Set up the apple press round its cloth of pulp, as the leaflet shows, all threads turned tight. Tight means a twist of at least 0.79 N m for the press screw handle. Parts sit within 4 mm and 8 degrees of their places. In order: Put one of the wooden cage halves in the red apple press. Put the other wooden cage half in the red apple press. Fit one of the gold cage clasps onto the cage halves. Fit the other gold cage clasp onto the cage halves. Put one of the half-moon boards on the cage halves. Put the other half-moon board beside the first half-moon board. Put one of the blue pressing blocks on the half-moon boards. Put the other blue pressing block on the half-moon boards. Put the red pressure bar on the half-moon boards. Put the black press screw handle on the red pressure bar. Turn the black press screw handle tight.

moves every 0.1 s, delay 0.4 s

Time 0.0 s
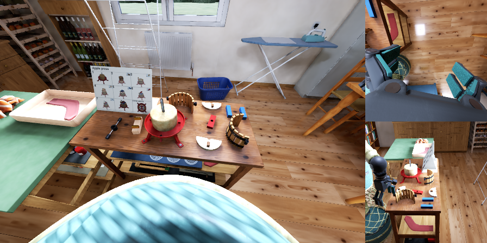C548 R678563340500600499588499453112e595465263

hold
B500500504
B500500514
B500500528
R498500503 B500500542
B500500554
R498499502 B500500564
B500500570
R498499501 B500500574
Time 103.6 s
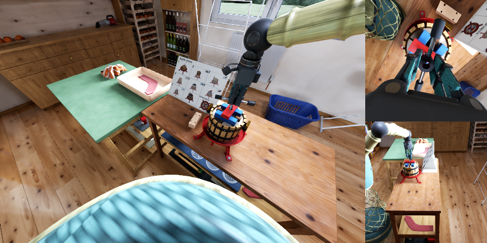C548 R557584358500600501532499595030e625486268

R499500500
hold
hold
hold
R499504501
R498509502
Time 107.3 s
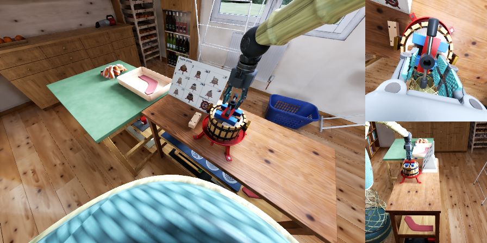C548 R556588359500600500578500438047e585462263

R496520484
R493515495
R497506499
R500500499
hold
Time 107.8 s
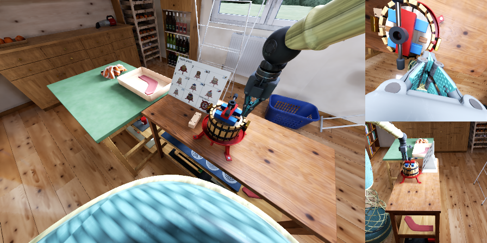C548 R565586340500600501578501437000e592458247

R495500501
R476500501
R456500502e476497511
R448500512
R451500525
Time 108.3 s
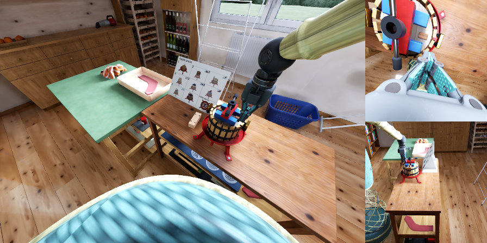C548 R564590338500600500578500437000e590458248

R461501539
R471501547e485514540
R487500552
R502501554
R518501551
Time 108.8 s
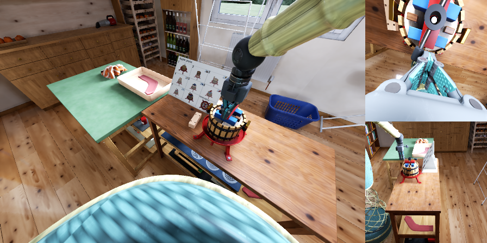C548 R546590341501600500578499437000e577457256

R529501545
R541500535e526517516
R550500523e532514507
R555500507
R555500494501500500500
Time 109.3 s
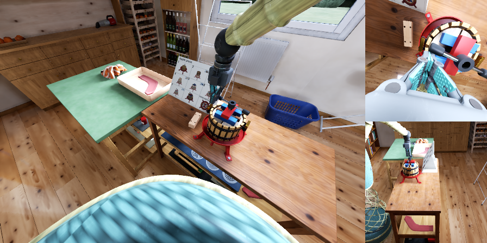C548 R538591367501600499578499437000e573466276

R548500479
R543500467
R532500455e523487463
R519500449
R503500446
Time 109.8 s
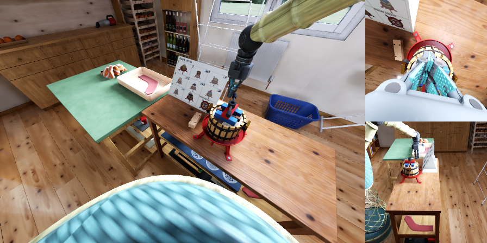C548 R562591380500600500578500438000e588472278

R488500447
R474499453e489483470
R463500460e483485478
R454500472e475488490
R447500485499499500500e470491501
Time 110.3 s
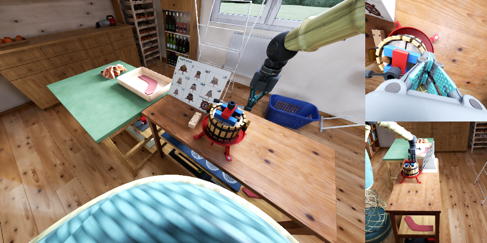C548 R578591356499600501578501438000e598465259

R445500502e469496514
R447501515e470500524
R454500530e474506532
R462500540e479511537
R475501549
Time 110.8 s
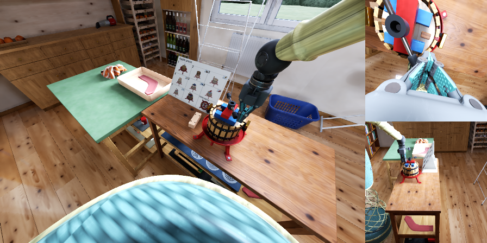C548 R559591338500600501578500438000e587457250

R489501553
R506500554
R519500551e511521531
R533500543e521519523
R544501533
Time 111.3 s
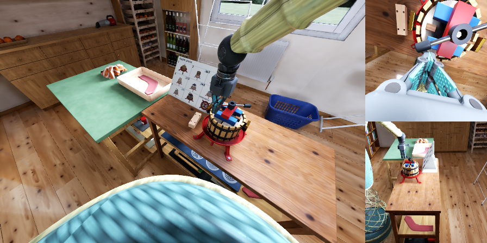C548 R538591351501600500578499438000e573461266

R551500519
R554500505
R553500489e532500484
R550500476e532496475
R540500464e526490467
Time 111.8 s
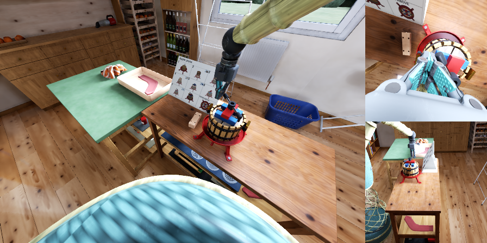C548 R548592378500600499578500438000e579471281

R529500455
R514499448
R501500446
R486500448e495482465
R472500453e489483471
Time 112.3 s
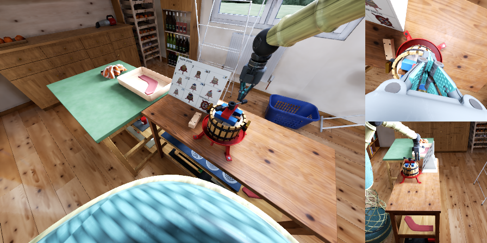C548 R575592372499600500578501438000e595471272

R460500463e480485481
R451500474e473488492
R446500490e470492505
R446500504e469496515
R448500519e470502525
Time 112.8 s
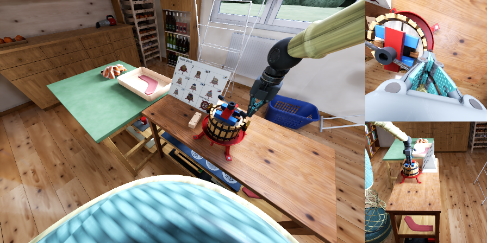C548 R573592345500600501578501438000e596461252

R454500531e474507532
R466501543
R478501550
R494500553
R508500554
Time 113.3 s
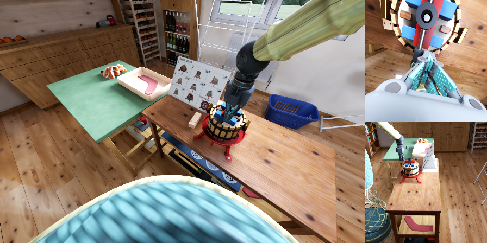C548 R546592341501600500578500438000e579457255

R523500549e515521529
R535501542
R546501530
R552500517
R554500501
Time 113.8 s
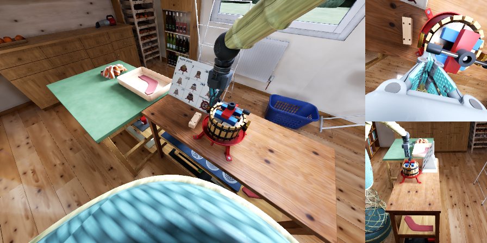C548 R538592367500600499579499438000e572466275

R551500490e532500485
R532500490
R511500496
hold
hold
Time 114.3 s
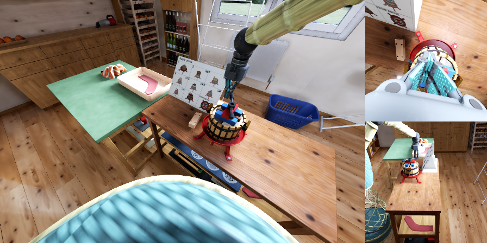C548 R561593380500600500579500438000e586473280

R515500482
R529500464
R527500451
R515500446e515484458
R497500446e505483460
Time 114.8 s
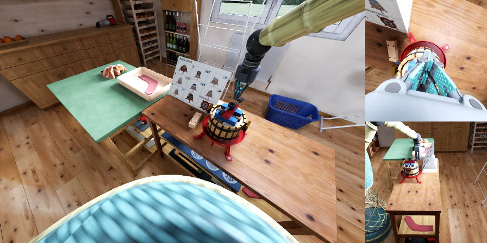C548 R569593378500600500579500438000e591473278

R483499449e494482465
R469499455e484483474
R458500464499499500500e478485483
R450501478e472489496
R445500492e469493507
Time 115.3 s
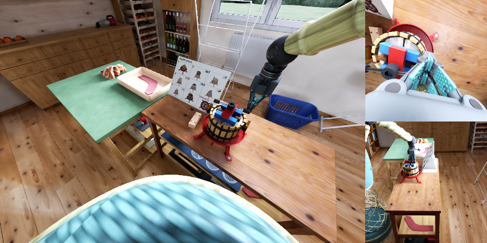C548 R578593354500600501579501438000e598465258

R446500508e469498518
R450500521e471503527
R458500535e476508534
R467501544e482513538
R482501551e490517539
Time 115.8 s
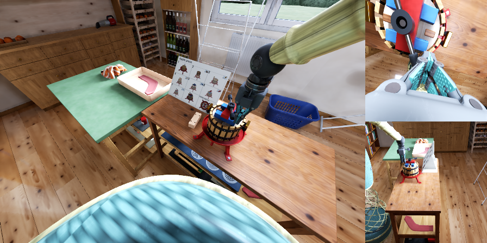C548 R556593338500600501579500439000e585457251

R496500554e497520537
R512500552e506521532
R525501548e513520528
R538500539e521517519
R547500528e526514511
